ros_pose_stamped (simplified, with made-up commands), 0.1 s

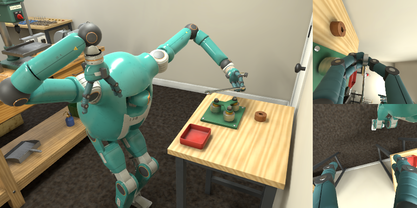R 282 -299 1161, 0 0 -100, 0 100 0, 126, tips 0 -75 146, 12 74 147, -12 74 147. L 495 414 988, 73 -67 -13, 9 -10 99, 0, tips 0 7 144, 12 -9 146, -12 -9 147. Base. Camera 960 -747 1591, -59 63 -50, 75 66 -5
right_pose: {position: {x: 0.2817, y: -0.2986, z: 1.1610}, orientation: {x: 0.000, y: 1.000, z: 0.000, w: 0.000}}
right_gripper: {position: 0.1261}
right_thumb: {thumb_x: 0.0000, thumb_y: -0.0749, thumb_z: 0.1456}
right_index: {index_x: 0.0115, index_y: 0.0736, index_z: 0.1467}
right_middle: {middle_x: -0.0115, middle_y: 0.0736, middle_z: 0.1467}
left_pose: {position: {x: 0.4948, y: 0.4141, z: 0.9881}, orientation: {x: 0.690, y: 0.299, z: 0.270, w: 0.601}}
left_gripper: {position: 0.0000}
left_thumb: {thumb_x: 0.0000, thumb_y: 0.0071, thumb_z: 0.1440}
left_index: {index_x: 0.0115, index_y: -0.0086, index_z: 0.1461}
left_middle: {middle_x: -0.0115, middle_y: -0.0088, middle_z: 0.1465}
base: {forward: 0.0000, left: 0.0000, turn_left: 0.000}

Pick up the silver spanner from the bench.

right_pose: {position: {x: 0.2804, y: -0.2995, z: 1.1610}, orientation: {x: 0.000, y: 1.000, z: 0.001, w: 0.001}}
left_pose: {position: {x: 0.4938, y: 0.4133, z: 0.9891}, orientation: {x: 0.690, y: 0.300, z: 0.269, w: 0.602}}
left_thumb: {thumb_x: 0.0000, thumb_y: -0.0189, thumb_z: 0.1280}
left_index: {index_x: 0.0115, index_y: 0.0154, index_z: 0.1331}
left_middle: {middle_x: -0.0115, middle_y: 0.0171, middle_z: 0.1315}
base: {forward: -0.0208, left: -0.0253, turn_left: 0.027}
